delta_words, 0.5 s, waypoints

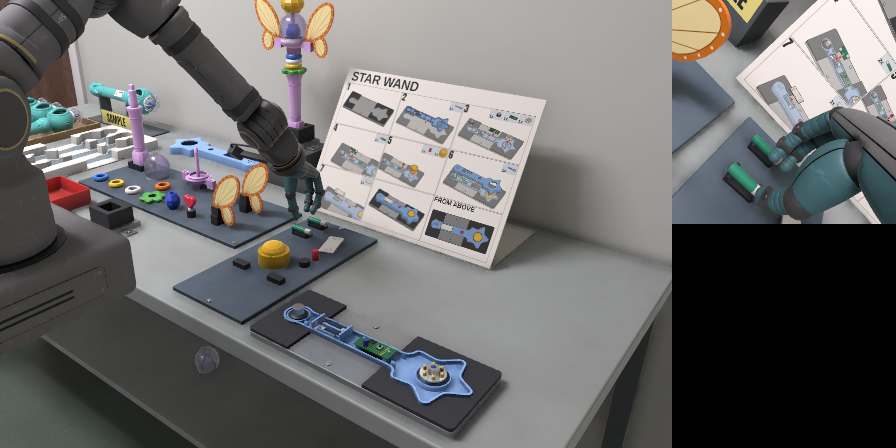R -58 475 1065, 0 100 0, 62 0 78, 24, tips 13 21 105, 20 57 106, 6 58 105. Base. Camera 527, 0 43 90, 100 0 0

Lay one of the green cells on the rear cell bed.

R left 4 down 34 away 4 close 1t500500500m500500500 B500500500
